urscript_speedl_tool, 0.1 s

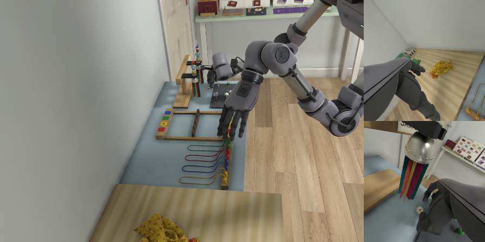R 53 919 1605, -20 98 -2, 0 2 100, 15, tips 16 26 108, 23 67 110, 5 43 74, -11 40 66, -27 38 60. L 87 605 809, -9 100 -1, 61 7 79, 96, tips 15 12 123, 26 -105 124, 5 -106 125, -16 -106 122, -40 -102 103. Base. Camera 934, -7 58 81, 99 11 0

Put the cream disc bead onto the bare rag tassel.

speedl(in_tool([-0.007, -0.005, 0.048, 0.00, 0.00, 0.00]), a=5) # right
rq_move(216) # right
set_thumb([0.000, 0.000, 0.000]) # right
set_index([0.000, 0.000, 0.000]) # right
set_middle([0.000, 0.000, 0.000]) # right
set_ring([0.000, 0.000, 0.000]) # right
set_little([0.000, 0.000, 0.000]) # right
speedl(in_tool([0.000, 0.000, 0.000, 0.00, 0.00, 0.00]), a=5) # left
rq_move(0) # left
set_thumb([0.000, 0.000, 0.000]) # left
set_index([0.000, 0.000, 0.000]) # left
set_middle([0.000, 0.000, 0.000]) # left
set_ring([0.000, 0.000, 0.000]) # left
set_little([0.000, 0.000, 0.000]) # left
set_base([0.000, 0.000, 0.00])
